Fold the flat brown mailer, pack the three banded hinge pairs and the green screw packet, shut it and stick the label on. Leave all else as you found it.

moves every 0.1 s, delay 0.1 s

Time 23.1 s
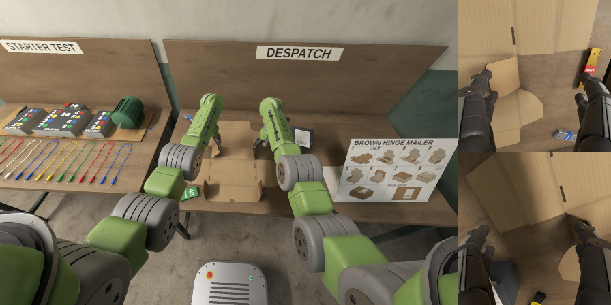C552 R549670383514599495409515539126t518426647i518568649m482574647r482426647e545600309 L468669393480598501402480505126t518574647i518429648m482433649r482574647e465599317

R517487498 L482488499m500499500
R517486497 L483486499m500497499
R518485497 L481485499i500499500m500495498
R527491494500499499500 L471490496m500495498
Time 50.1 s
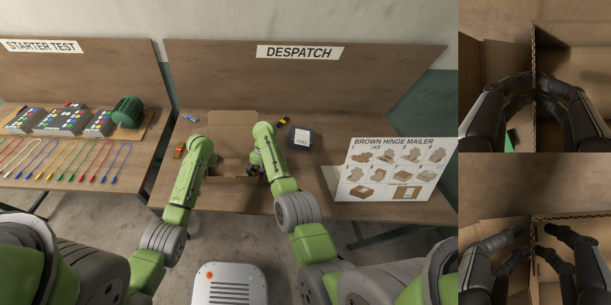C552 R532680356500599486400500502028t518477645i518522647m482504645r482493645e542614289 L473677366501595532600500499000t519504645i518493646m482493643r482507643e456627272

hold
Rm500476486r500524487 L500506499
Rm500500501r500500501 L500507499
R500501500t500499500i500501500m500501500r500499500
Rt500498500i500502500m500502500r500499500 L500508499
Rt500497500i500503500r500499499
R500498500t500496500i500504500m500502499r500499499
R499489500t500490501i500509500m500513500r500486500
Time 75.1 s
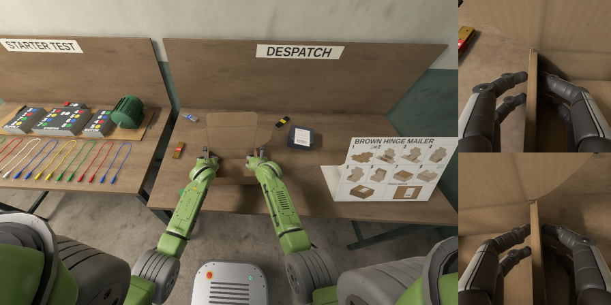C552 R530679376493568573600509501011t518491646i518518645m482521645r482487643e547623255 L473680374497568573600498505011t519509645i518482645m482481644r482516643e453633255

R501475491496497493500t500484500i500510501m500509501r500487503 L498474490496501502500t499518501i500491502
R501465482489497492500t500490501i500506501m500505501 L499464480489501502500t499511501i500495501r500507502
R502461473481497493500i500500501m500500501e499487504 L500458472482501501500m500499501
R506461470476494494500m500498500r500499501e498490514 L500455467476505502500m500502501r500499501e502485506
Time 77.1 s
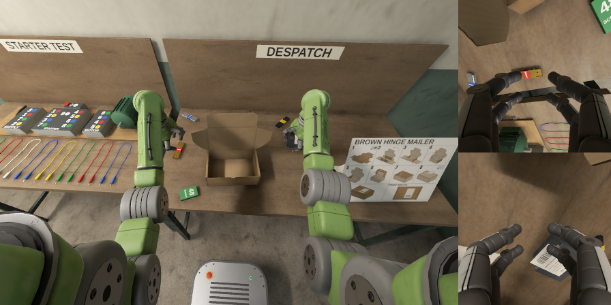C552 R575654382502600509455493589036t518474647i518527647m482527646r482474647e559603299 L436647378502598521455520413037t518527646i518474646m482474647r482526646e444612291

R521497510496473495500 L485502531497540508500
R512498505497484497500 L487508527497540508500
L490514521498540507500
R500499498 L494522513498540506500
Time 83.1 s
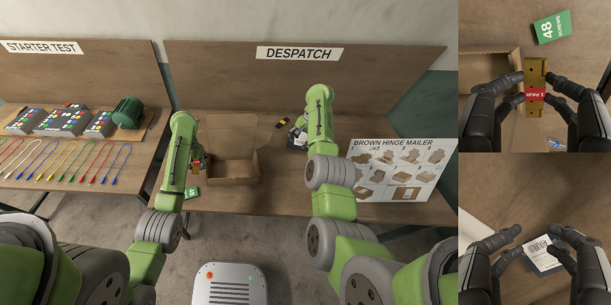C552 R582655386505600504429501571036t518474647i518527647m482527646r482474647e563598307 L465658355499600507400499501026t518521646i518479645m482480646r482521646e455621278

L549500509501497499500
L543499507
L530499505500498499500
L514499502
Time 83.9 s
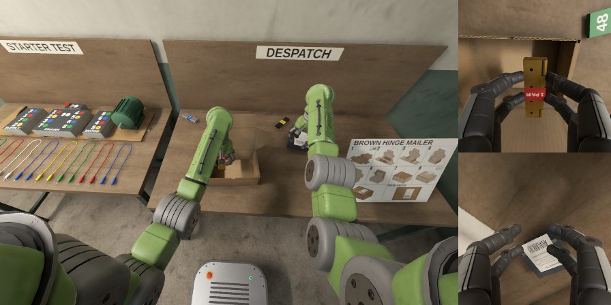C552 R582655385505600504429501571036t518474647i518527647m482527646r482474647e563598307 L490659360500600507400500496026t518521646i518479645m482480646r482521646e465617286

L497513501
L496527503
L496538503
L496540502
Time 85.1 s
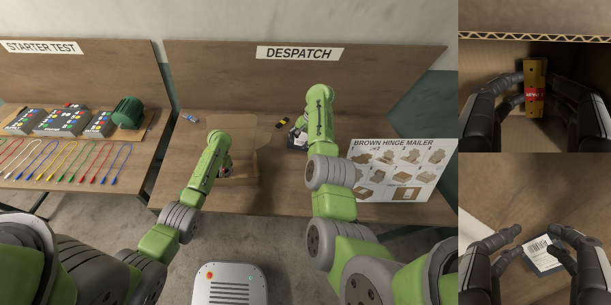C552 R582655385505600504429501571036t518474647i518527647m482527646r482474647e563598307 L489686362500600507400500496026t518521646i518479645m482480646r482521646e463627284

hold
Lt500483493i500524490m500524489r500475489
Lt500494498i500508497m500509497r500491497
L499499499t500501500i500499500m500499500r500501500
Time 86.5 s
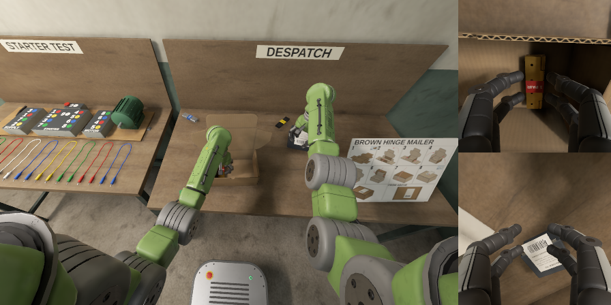C552 R582654385505600504429501570036t518474647i518527647m482527646r482474647e563598307 L488678361500600508400500496032t518524646i518476646m482476646r482525646e463626284

L489451494500497500500m500498500
L476457495499494500500t500502500r500501500
L460474498499490500500
L448490501499487500500
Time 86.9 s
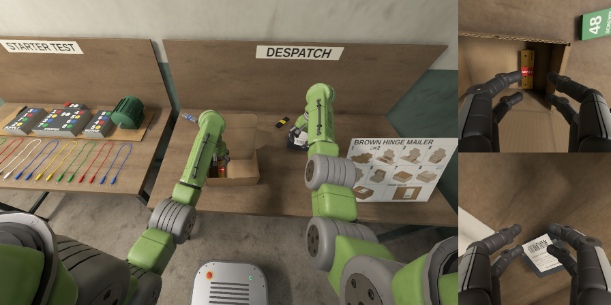C552 R582654386505600504429501571036t518474647i518527647m482527646r482474647e562598307 L482659360500600508400500490035t518526646i518474646m482474646r482526646e462619283

L441497502499485500500t500500501i500499501
L440498502499485500500
L442498501500485501500
L443498501500485501500
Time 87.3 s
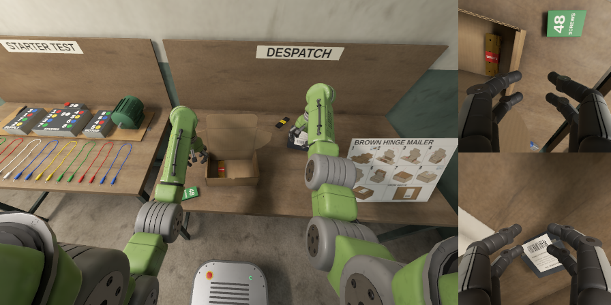C552 R582654386505600504429501571036t518474647i518527647m482527646r482474647e563598307 L458658360499600506405501469037t518526647i518473647m482474646r482526646e454618282

L443497502500485501500
L443497504500485500500
L446497510500483500500
L454496520500480501500
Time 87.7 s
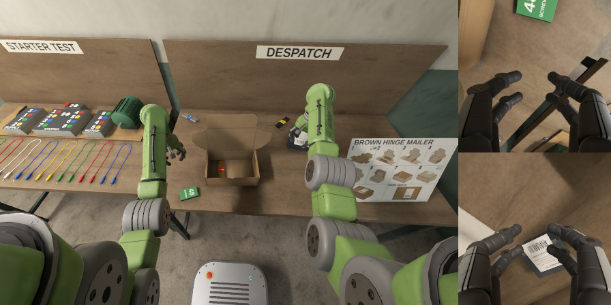C552 R582654386505600504429501571036t518474647i518527647m482527646r482474647e563598307 L433657362498600506414501448037t518526647i518473647m482474646r482526646e446616284

L480494534500480501500
L507493545501481501500
L524493550501483501500
L530493548501485501500
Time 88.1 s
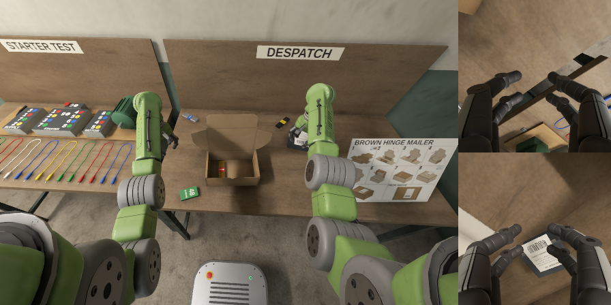C552 R582654386505600504429501571036t518474647i518527647m482527646r482474647e563598307 L426655375496600504430500428037t518526647i518473647m482474646r482526646e442609298

L530493543502487501500
L525494534502489501500
L516496520
L507498506501498500500
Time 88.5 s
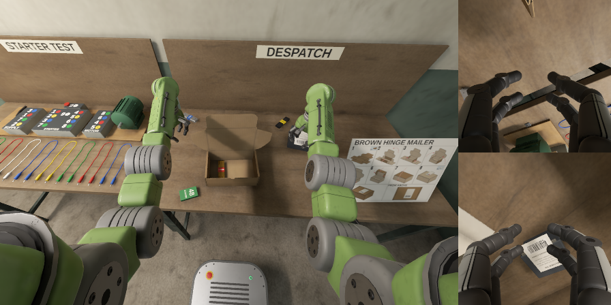C552 R582654385505600504429501571036t518474647i518527647m482527646r482474647e563598306 L437653394494600503447499415037t518526647i518473647m482474646r482526646e445597313

hold
hold
hold
L501499499
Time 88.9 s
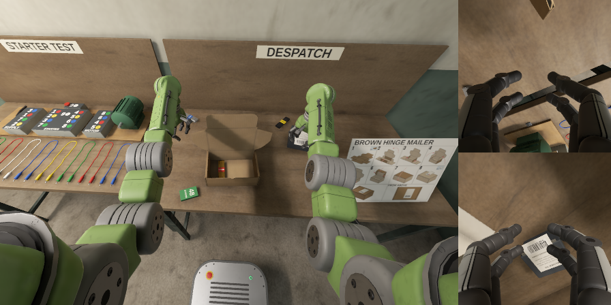C552 R582654385505600504429501571036t518474647i518527647m482527646r482474647e563598307 L438653395494600504448500415037t518526647i518473647m482474646r482526646e446595315

L501499499
L501498499
hold
hold
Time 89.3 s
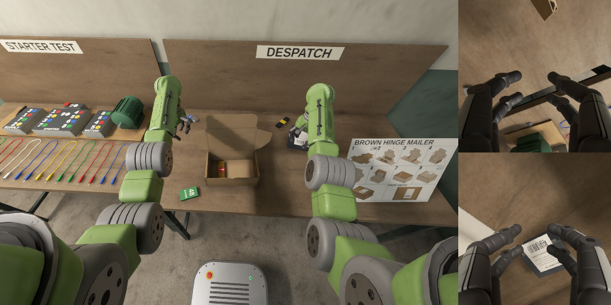C552 R582654385505600504429501571036t518474647i518527647m482527646r482474647e563598307 L438653395494600504448500415037t518526647i518473647m482474646r482526646e446595315

hold
Le500505501 B502500500
B507501500
B514501500
L500501501 B522502500
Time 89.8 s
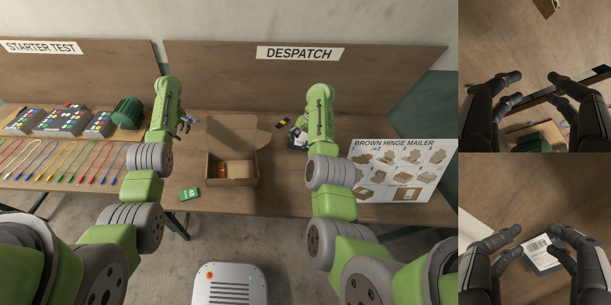C552 R582654386505600505429500571036t518474647i518527647m482527646r482474647e563598307 L438653396494600504447500415037t518526647i518473647m482474646r482526646e446596316

B529503500
Le501505500 B535504500
B540504500
B544504500
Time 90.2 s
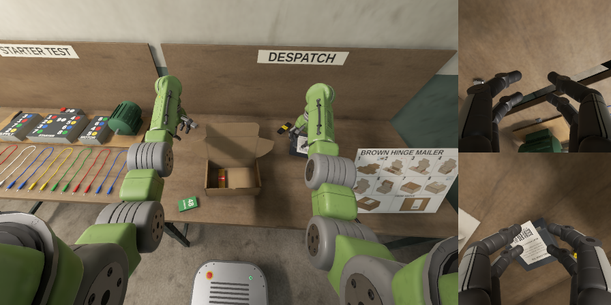C552 R582654386505600504429501571036t518474647i518527647m482527646r482474647e563598305 L439653396494600504447500415037t518526647i518473647m482474646r482526646e446596314

B547504500
B548505500
B549505500
B549505500
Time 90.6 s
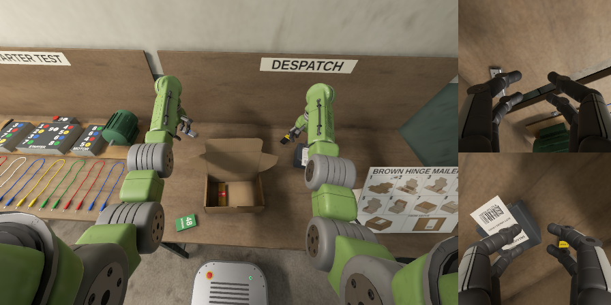C552 R582654385505600504429501571036t518474647i518527647m482527646r482474647e563598304 L438653395494600504448500415037t518526647i518473647m482474646r482526646e446597313

B547504500
B544504500
B540504500
B535504500
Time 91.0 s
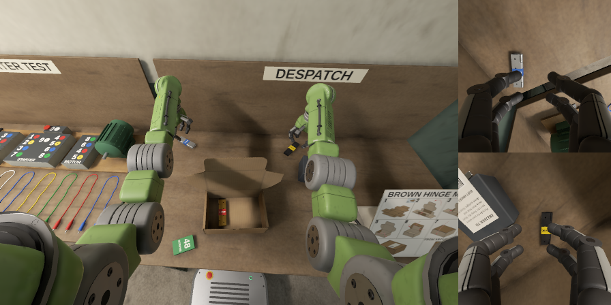C552 R582654385505600504429501571036t518474647i518527647m482527646r482474647e563598304 L439653395494600503447500415037t518526647i518473647m482474646r482526646e447597312

B529503500
B522502501
B515501501
hold
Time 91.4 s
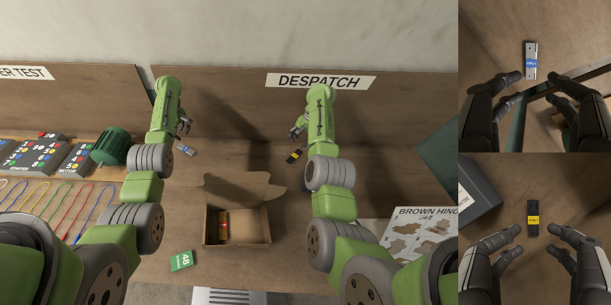C552 R582654385505600504429501571036t518474647i518527647m482527646r482474647e563598304 L439653395494600503447500415037t518526647i518473647m482474646r482526646e447597313

hold
hold
hold
hold
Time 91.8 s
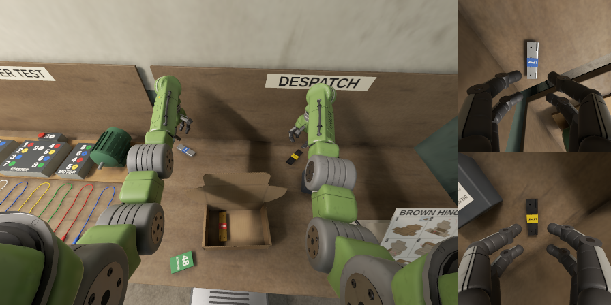C552 R582654385505600504429500571036t518474647i518527647m482527646r482474647e563598307 L438653395494600504447500415037t518526647i518473647m482474646r482526646e446597316

hold
hold
hold
hold
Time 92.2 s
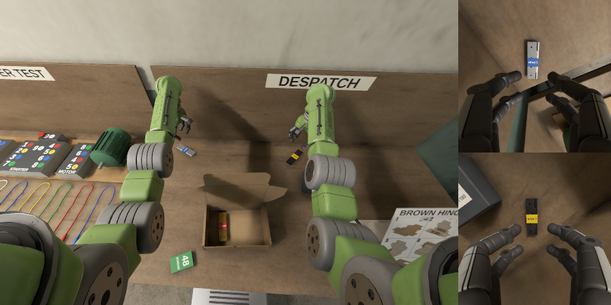C552 R582654385505600504429501571036t518474647i518527647m482527646r482474647e563598306 L439653395494600504447500415037t518526647i518473647m482474646r482526646e446596315

R502514497t500499500r500499500 L501514498t500501500m500499501r500501501
R504531497t500494500i500506500m500506500r500494500 L503532499t500507500i500494500m500493501r500507501
R505543498501501500500t500492500i500508500m500508500r500492500 L504545500t500508500i500492500m500492500r500508500
R505546499 L504548501
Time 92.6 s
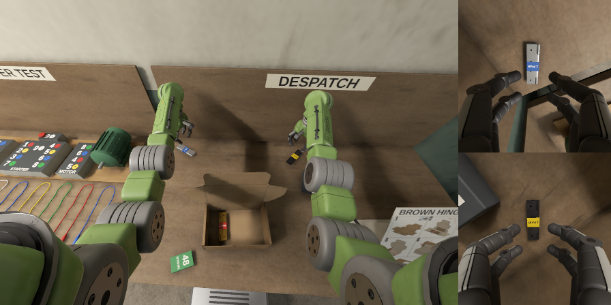C552 R583663385505600504429501571042t518471647i518529647m482529647r482471647e563601307 L439662396494600503447500415043t518530647i518471647m482471647r482529647e447599316

R504545498 L502546500501501500500
R502539498 L501540499
R500531498 L500532498
R500523498 L500524497
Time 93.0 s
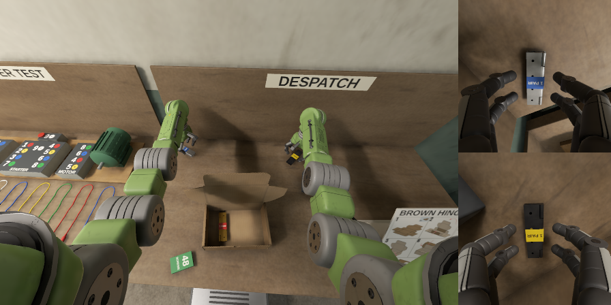C552 R585680385505600504430500571052t518466647i518534647m482534646r482466647e564607307 L440679396494600503447500415052t518534647i518466647m482466647r482534646e447603317

R500512498 L500513497
hold
hold
hold
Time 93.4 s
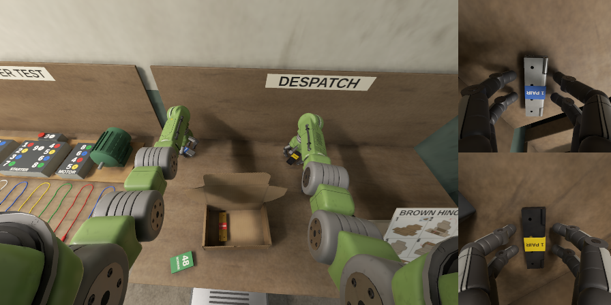C552 R585686385505600505430500571052t518466647i518534647m482534646r482466647e564608307 L440686396494600504447500415052t518534647i518466647m482466647r482534646e447604318

hold
hold
L499498497
hold
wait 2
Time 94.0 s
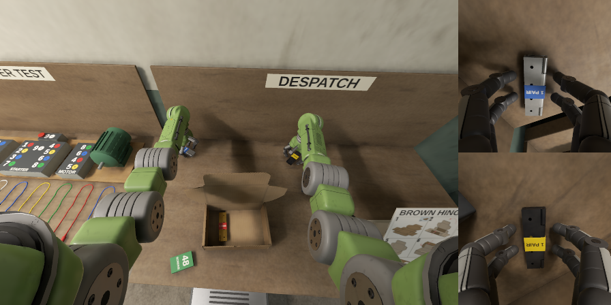C552 R585686385505600505430500571052t518466647i518534647m482534646r482466647e564608307 L440686396494600504447500415052t518534647i518466647m482466647r482534646e447604318

Rt500506500i500494500m500495500r500506500 Lt500494500i500506500m500506500r500495500
Rt500512500i500489500m500489500r500511500 Lt500488500i500511500m500511500r500489500
Rt500513500i500488500m500488500r500512500 Lt500487500i500512500m500512500r500488500
Rt500513500i500487500m500488500r500512500 Lt500487500i500513500m500512500r500488500
Rt500506500i500489500m500489500r500511500 Lt500494500i500511500m500511500r500489500
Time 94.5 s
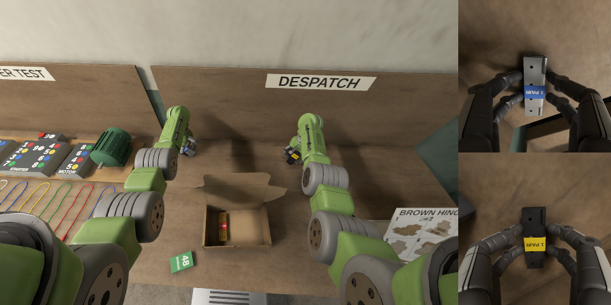C552 R585686385505600505430500571031t518477647i518524647m482524646r482476647e564608307 L440686396494600504447500415031t518523647i518476647m482476647r482524646e447604318

R499499498t500505498i500493498m500494498r500507498 Lt500494497i500509497m500508497r500493498
Rt500514493i500479491m500481492r500519491 Lt500485493i500522490m500521491r500480492
Rt500524488i500467483m500469484r500531483 Lt500475487i500533482m500533482r500468483
Rt500525488i500465482m500467483r500533483 Li500533482m500533483r500468483
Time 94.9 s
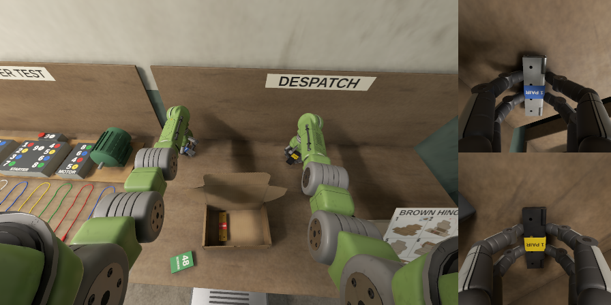C552 R585686385505600505430500571026t518480646i518522647m482522646r482479646e564608307 L440686396494600504447500415026t518521647i518478647m482479646r482521646e447604318

Ri500466483 Li500533484m500532484r500469484
Li500533484
hold
R500493498 L500492498
R500483498 L500483498
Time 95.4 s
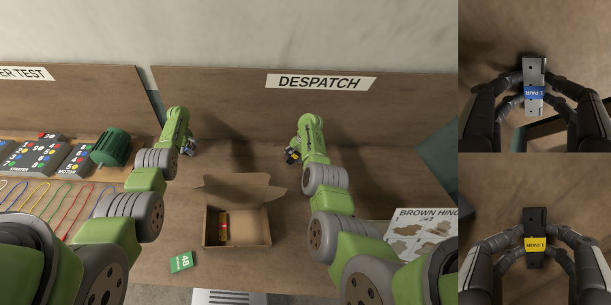C552 R585686385505600505430500571025t518480646i518522646m482521646r482480646e564608307 L440686396494600504447500415025t518520646i518479646m482479646r482520646e447604318

R500471498 L500471497
R499461498 L499461496
R499455498 L497455496
R499452498 L495453496
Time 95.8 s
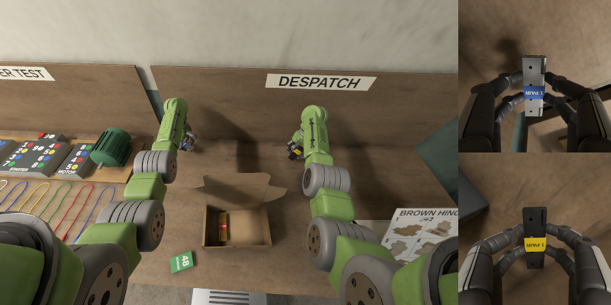C552 R585674385505600505430500571025t518480646i518522646m482521646r482480646e564607305 L440674395494600504447500415025t518520646i518479646m482479646r482520646e447604315

R500455498 L493455496
R500460499 L492460495e496489503
R500472499e501489505 L493472495e497491503
R499485499 L496486497e498494504
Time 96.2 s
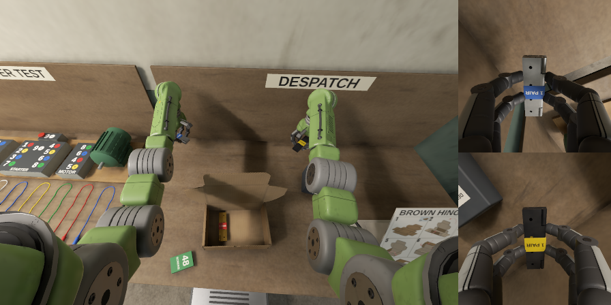C552 R585656385505600506430500571025t518480646i518522646m482521646r482480646e564600305 L437656394494600505447501415025t518520646i518479646m482479646r482520646e446600314

Le499497504
hold
hold
R500499498 B497500500
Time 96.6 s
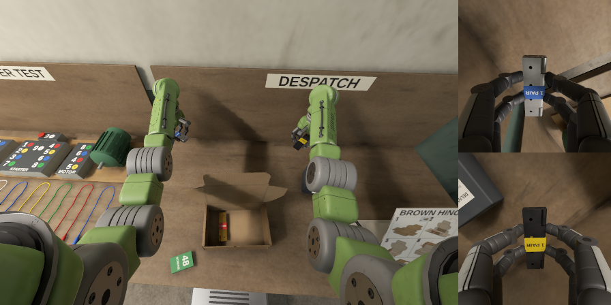C552 R584655385505600505430500571025t518480646i518522646m482521646r482480646e564599306 L437655394494600504447500415025t518520646i518479646m482479646r482520646e445599314

B490498501
L500498497 B479496503
B467494505
B457493506
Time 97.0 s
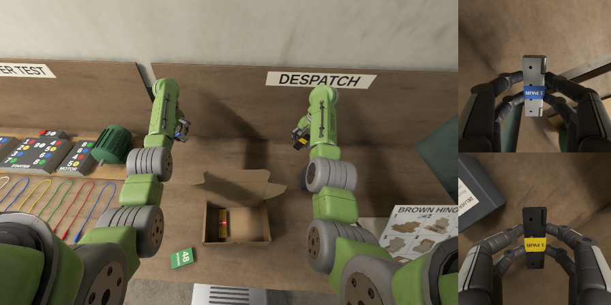C553 R585655383505600505430500571025t518480646i518522646m482521646r482480646e564599304 L437656392494600503447500415025t518520646i518479646m482479646r482520646e446599313

B449491506
B442490507
B437489508
B434488509
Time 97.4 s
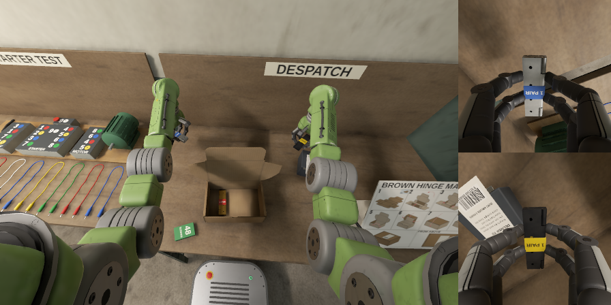C552 R585655384505600505430500571025t518480646i518522646m482521646r482480646e564600308 L437655394494600504447500415025t518520646i518479646m482479646r482520646e446599317

B434488509
B435489509
B438489508
Lt500477490 B443490507
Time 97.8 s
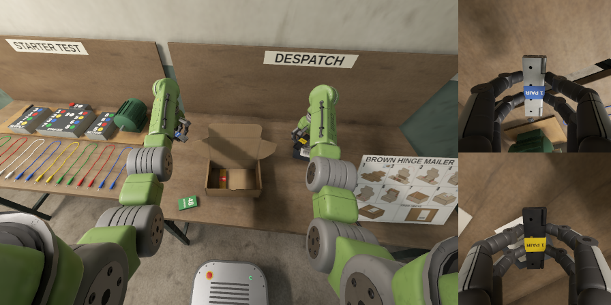C552 R584655385505600505430500571025t518480646i518522646m482521646r482480646e564600309 L437655394494600504447500415025t518520646i518479646m482479646r482520646e445599318

B450491507
B459493506
B468494504
B479496502
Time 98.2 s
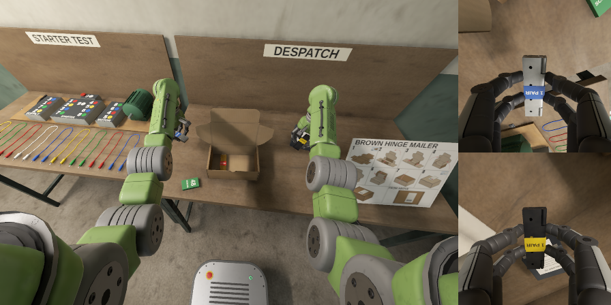C552 R584655386505600505430500571025t518480646i518522646m482521646r482480646e564599310 L437655395494600504447500415025t518520646i518479646m482479646r482520646e445599318

B490498501
hold
hold
hold
